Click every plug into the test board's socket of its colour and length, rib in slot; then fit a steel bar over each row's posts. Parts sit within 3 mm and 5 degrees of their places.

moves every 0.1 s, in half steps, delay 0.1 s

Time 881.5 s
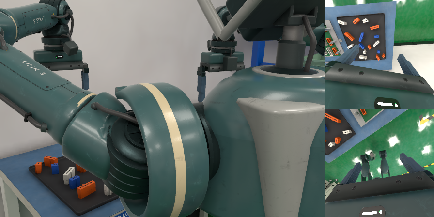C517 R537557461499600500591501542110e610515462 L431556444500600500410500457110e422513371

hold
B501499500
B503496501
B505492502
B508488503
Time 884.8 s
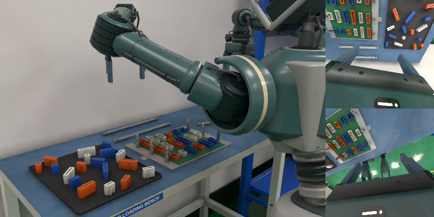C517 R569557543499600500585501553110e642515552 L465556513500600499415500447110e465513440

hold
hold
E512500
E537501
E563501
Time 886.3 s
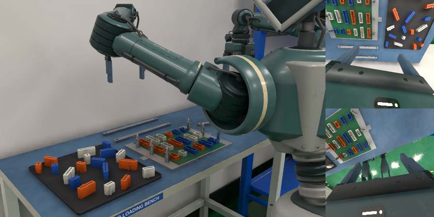C517 R569557543499600500585501553110e642515552 L465556513500600500415500447110e465513439

R530500514501502497500 L496540486502484499460
R556500526501504497500 L493572474500470500460
R578498534500506500500 L490600464500460500460
R591498540498508501500 L488620458500454500464e477542455
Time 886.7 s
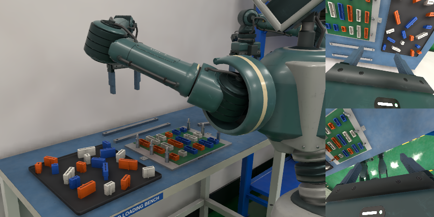C517 R578557547500600500586500551110e648517551 L464568509500600500426500433082e463517436

R596500544500508500500 L489624455500452500500e481542458
R597500546502508499500 L490622457500452500500e484542463
R596500544501508497500 L489614460500456500500e487540468
R593500544499506498500 L493588469500468500500e492530479
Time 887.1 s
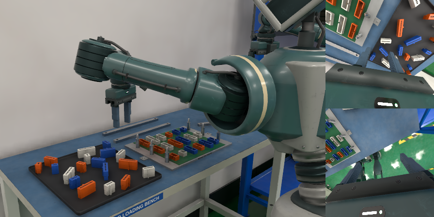C517 R599557556500600500589500545110e667525546 L462595499500600500454500411051e458526427

R584498540500506500500 L496556482500480500500
R563498529500506500500 L497526492500490500500
R538500519
R517500508
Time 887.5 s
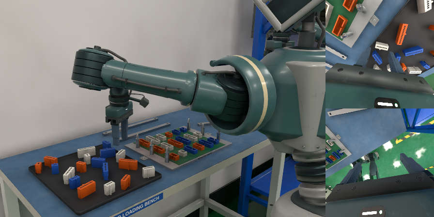C517 R615557563499600499591501541110e679531540 L461606496500600500466500406051e457531424

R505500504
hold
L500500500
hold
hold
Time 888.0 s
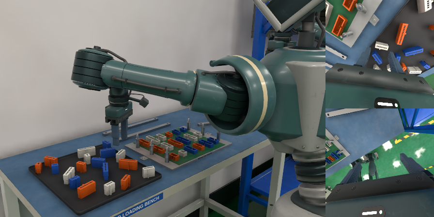C517 R617557564500600500591500541110e680532539 L461606496500600500466500406051e457531424

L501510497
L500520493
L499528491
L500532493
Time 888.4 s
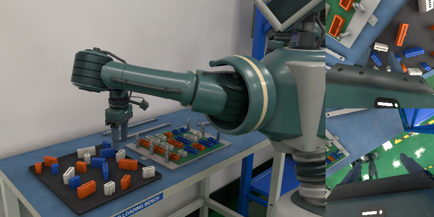C517 R617557564500600500591500541110e680532539 L461609495500600500466500406051e457532423

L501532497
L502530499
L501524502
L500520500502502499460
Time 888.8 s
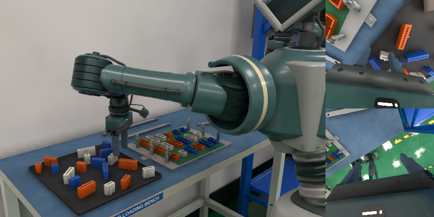C517 R617557564500600500591500541110e680532539 L461614494499600500466499406051e456534424

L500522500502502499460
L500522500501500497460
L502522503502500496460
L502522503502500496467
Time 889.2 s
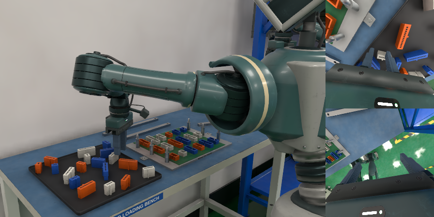C517 R617557564500600500591500541110e680532539 L461614494498600499466498406029e457534424

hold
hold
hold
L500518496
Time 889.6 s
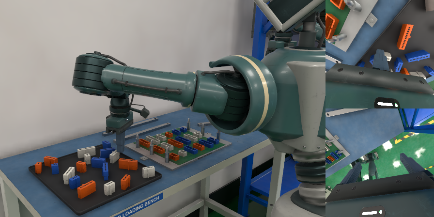C517 R617557564500600500591500541110e680532539 L461614495499600500466500406000e457534425

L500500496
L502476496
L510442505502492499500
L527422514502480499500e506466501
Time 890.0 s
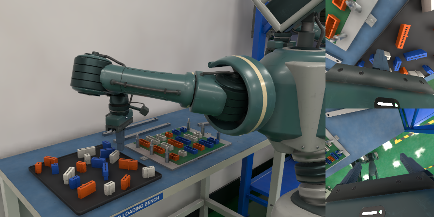C517 R617557564500600500591500541110e680532539 L461611494500600500467500406000e457534423

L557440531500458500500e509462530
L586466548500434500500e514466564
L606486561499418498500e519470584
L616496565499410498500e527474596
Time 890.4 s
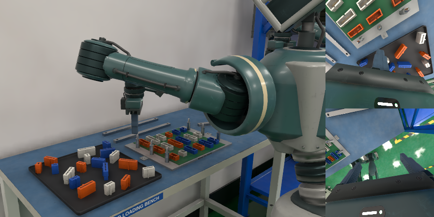C517 R617557564500600500591500541110e680532539 L476599503499600500505500400000e458527429

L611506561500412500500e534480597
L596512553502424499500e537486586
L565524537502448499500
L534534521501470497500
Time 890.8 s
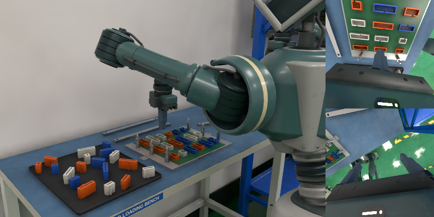C517 R617557564500600500591500541110e680532539 L498601515499600500560500420000e466522450

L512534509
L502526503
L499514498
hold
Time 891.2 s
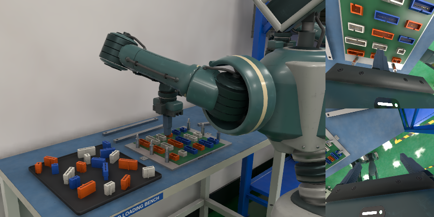C517 R617557564500600500591500541110e680532539 L501607517500600500567500426000e468524456

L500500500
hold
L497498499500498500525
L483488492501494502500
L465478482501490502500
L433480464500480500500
